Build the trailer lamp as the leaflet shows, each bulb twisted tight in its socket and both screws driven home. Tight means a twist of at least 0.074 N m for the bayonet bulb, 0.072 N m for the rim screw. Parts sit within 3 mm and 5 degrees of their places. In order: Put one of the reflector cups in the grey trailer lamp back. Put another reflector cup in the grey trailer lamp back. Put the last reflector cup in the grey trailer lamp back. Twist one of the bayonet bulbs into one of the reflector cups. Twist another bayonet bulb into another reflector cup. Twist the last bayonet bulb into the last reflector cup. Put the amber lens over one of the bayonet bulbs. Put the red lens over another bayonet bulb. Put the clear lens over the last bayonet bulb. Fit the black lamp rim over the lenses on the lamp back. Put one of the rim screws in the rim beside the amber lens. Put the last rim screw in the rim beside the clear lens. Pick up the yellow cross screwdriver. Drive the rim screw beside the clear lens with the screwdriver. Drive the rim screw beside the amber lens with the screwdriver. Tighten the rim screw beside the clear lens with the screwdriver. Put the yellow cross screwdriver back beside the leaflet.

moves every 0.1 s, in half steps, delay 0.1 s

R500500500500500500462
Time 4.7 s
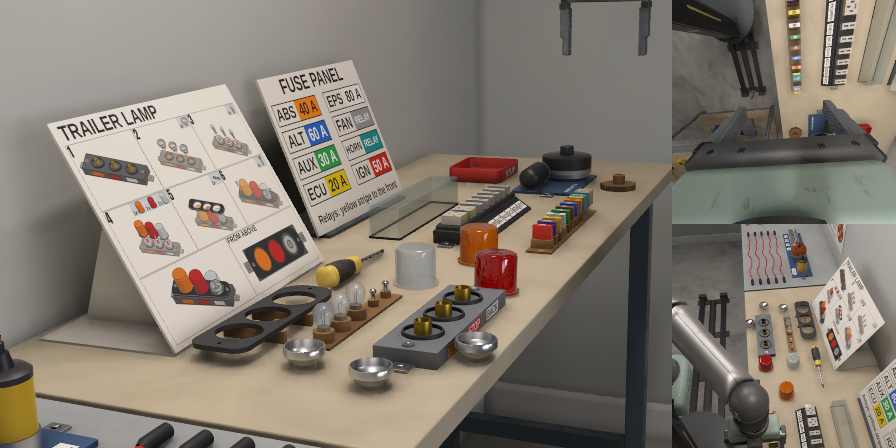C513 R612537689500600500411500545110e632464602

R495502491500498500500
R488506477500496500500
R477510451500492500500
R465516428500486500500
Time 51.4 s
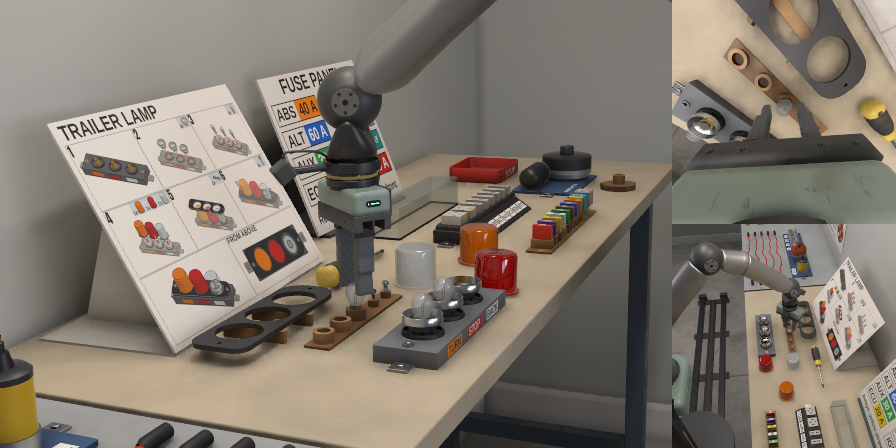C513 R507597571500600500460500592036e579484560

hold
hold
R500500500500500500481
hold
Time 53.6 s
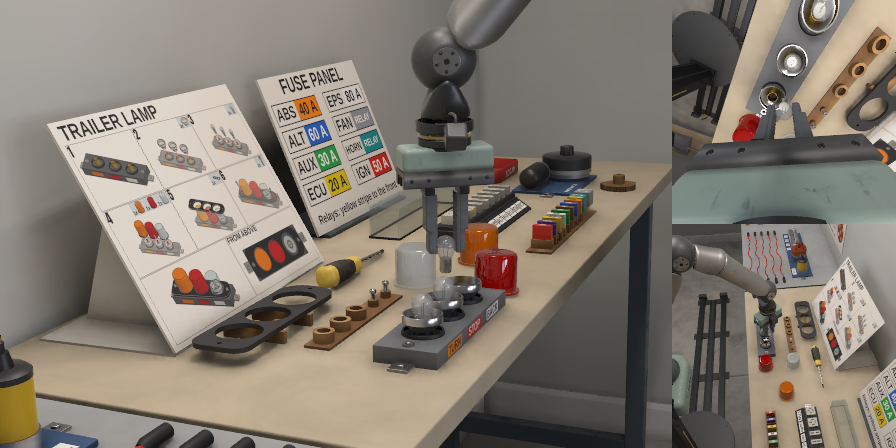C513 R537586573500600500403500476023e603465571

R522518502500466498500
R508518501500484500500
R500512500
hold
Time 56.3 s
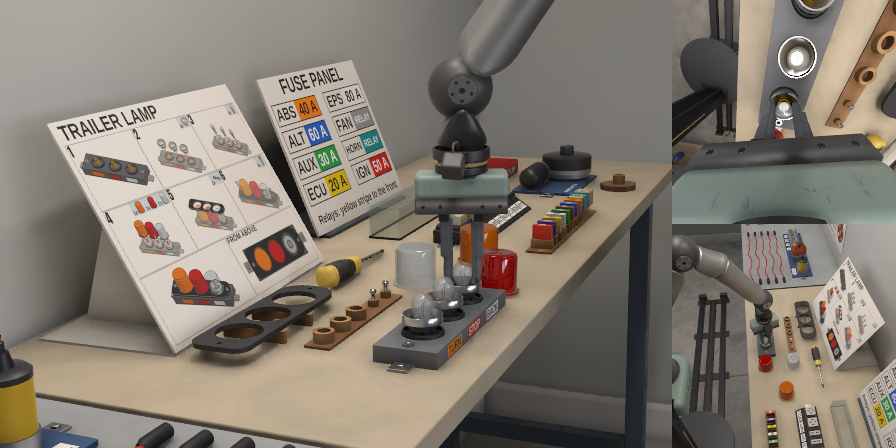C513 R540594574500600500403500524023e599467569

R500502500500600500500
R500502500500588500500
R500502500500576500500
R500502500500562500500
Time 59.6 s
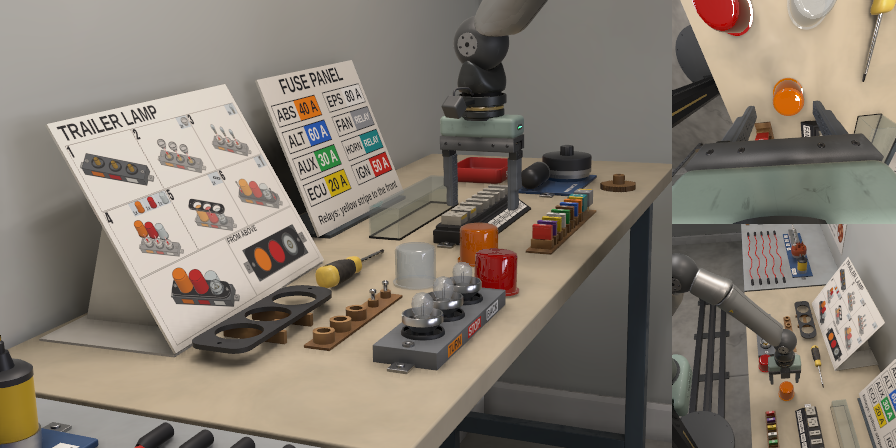C513 R555586634500600499411500546082e607468591

hold
hold
hold
hold
hold
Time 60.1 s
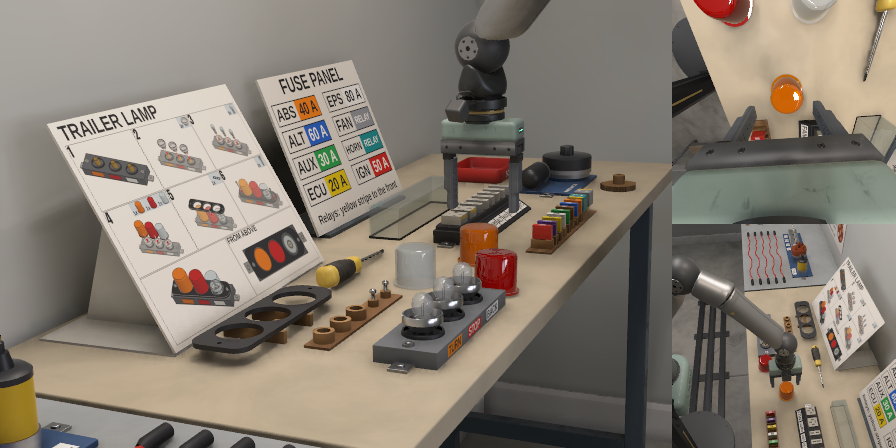C513 R555587635500600500411500545082e607468591

hold
R496512500500500500487
R492526499
R492540501
R494544501
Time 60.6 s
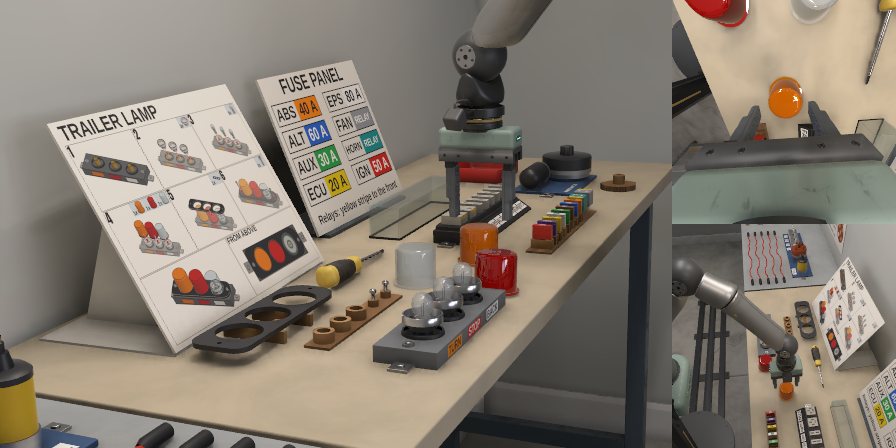C513 R554592635500600500411500545069e604471593

R498538500
R500524500
R500510500
R500502500
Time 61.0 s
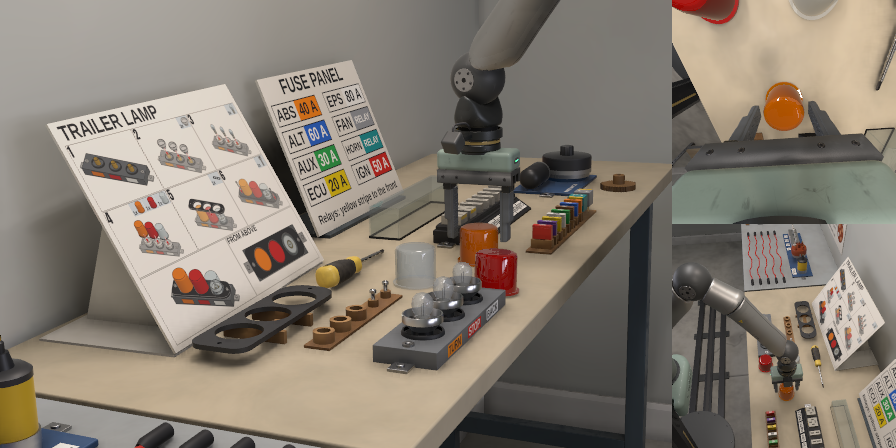C513 R554598635500600500411500545069e601474595

R500500500500500500481
R500500500
hold
hold
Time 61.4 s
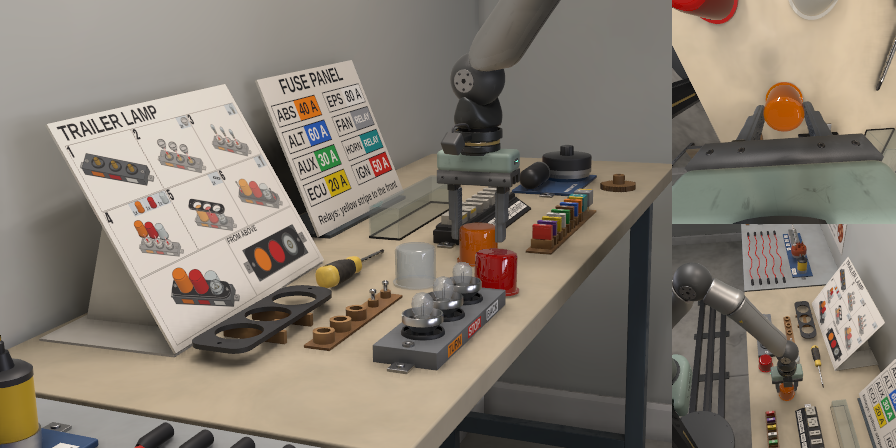C513 R554598635500600500411500545055e601474595

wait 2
R500484498
R497464490
R489444467
R482436442
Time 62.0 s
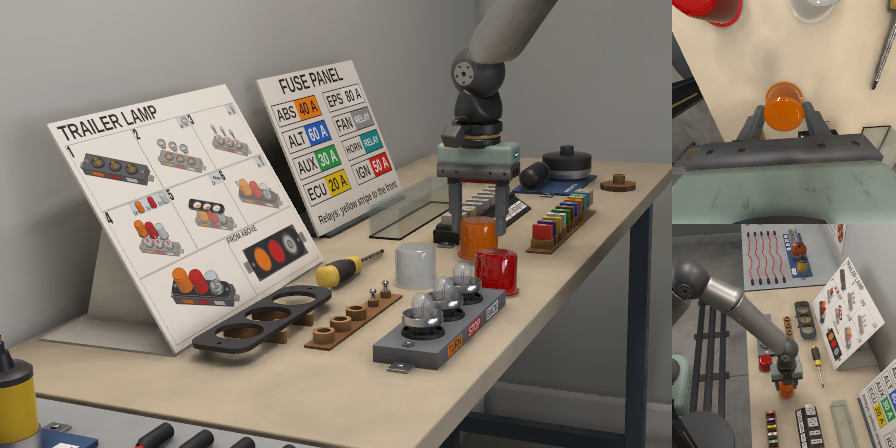C513 R554594634500600500411500545055e603472593

R474446421
R470462408
R468476400
R467482398
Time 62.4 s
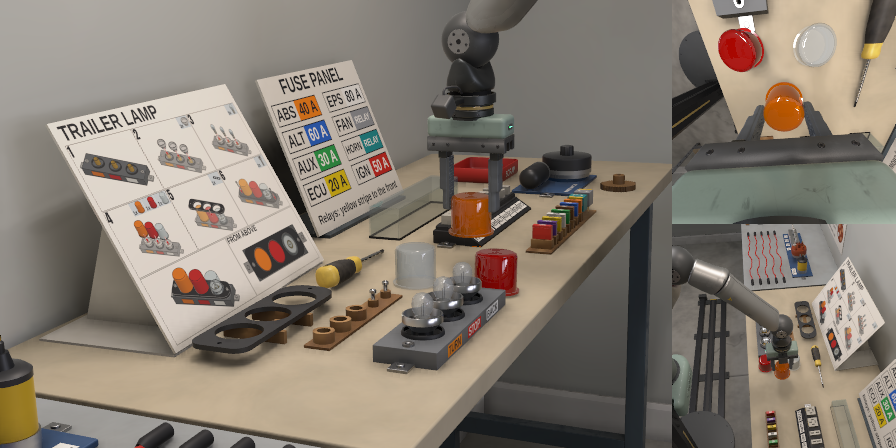C513 R548582618500600500411500545055e607465581

R467486398
R467488398
R467488398
R467488398
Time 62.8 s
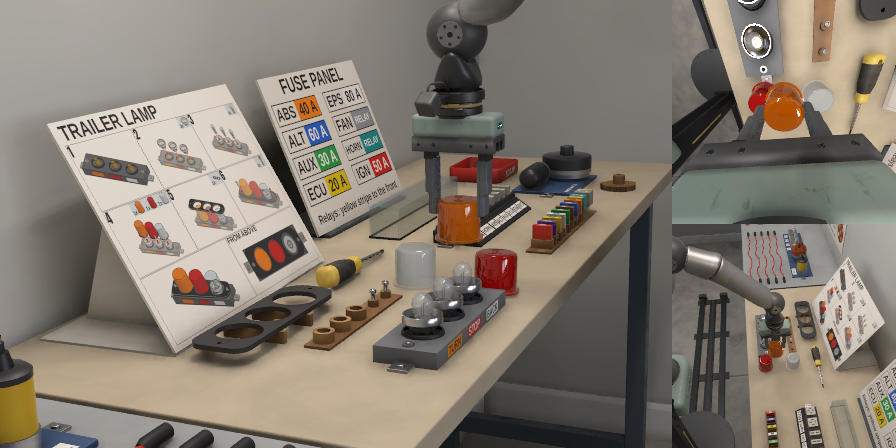C513 R541579595500600500411500545055e607463572

R467488398
R467486398
R467488398
R467490398
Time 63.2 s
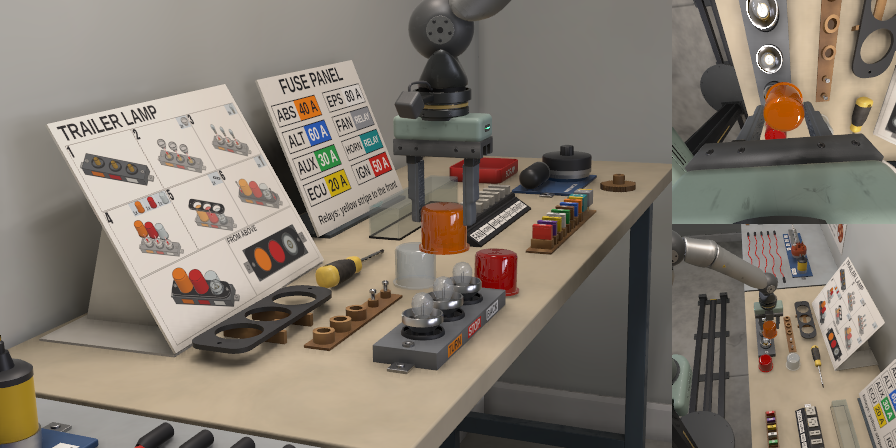C513 R533576569500600500411500545055e605463561

R467494398e479510474
R470506402
R477530429
R486550458
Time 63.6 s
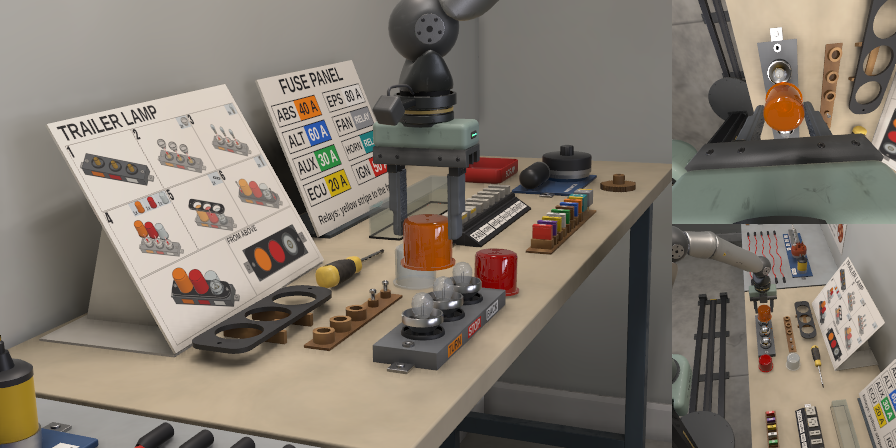C513 R526576547500600500411500545055e599467555

R492546483
R499530494
R502514500
R500504502
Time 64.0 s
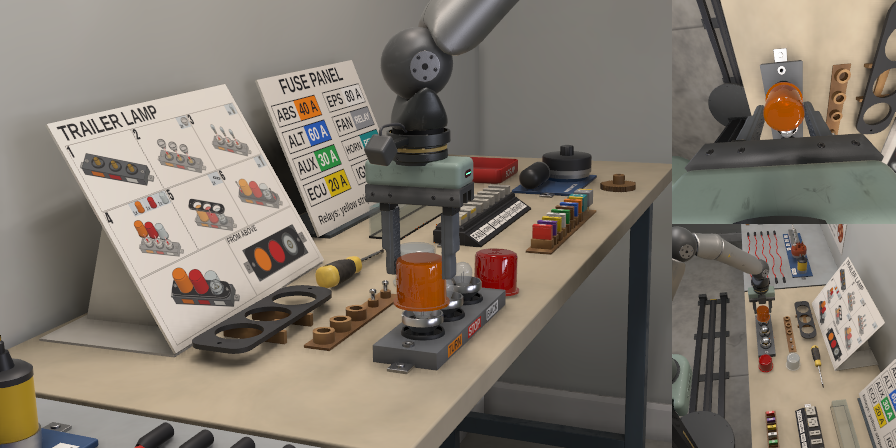C513 R525585543500600500411500545055e594470553

hold
hold
hold
R500510500
R500520500
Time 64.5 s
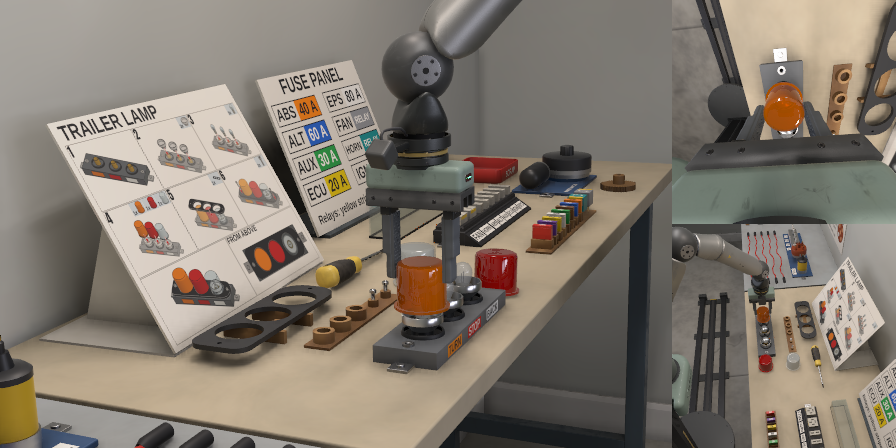C513 R525585543500600500411500545055e594470554

R500528500
R502530500
R500524500
R500516500
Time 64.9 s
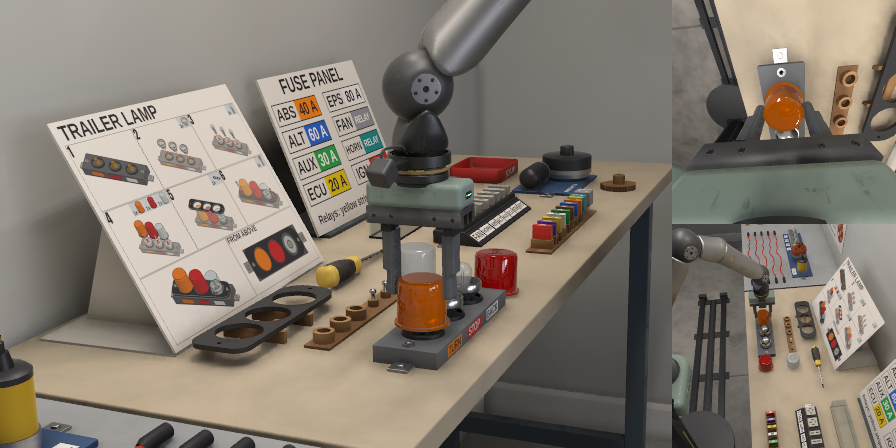C513 R525591543500600500411500545055e591472553

R500508500
hold
hold
R500500500500500500513
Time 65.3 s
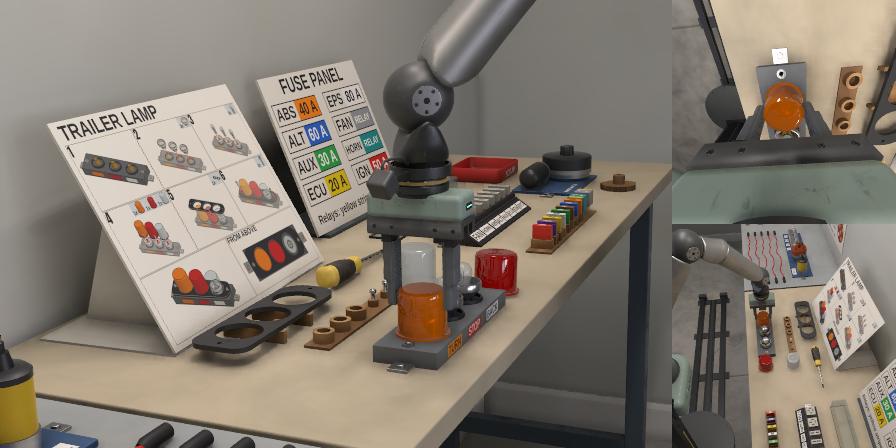C513 R525593543500600500411500545055e590473553

hold
hold
hold
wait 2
R500484500
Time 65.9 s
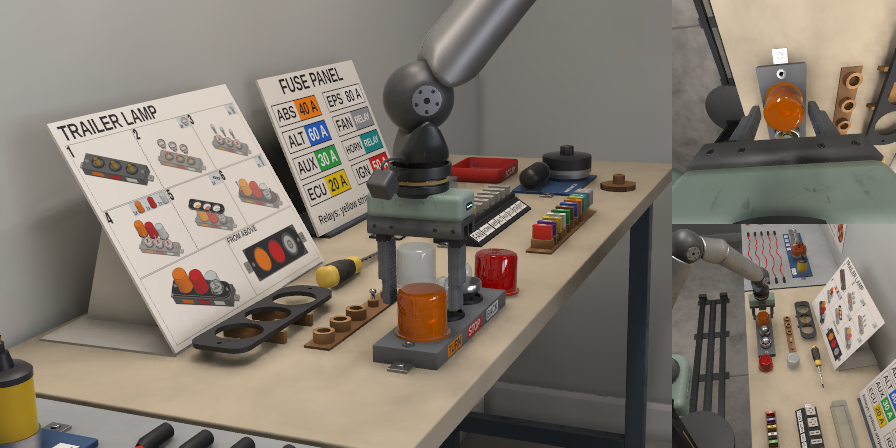C513 R525593543500600500411500545068e590473553

R502468504
R513460528
R527462553
R538476574
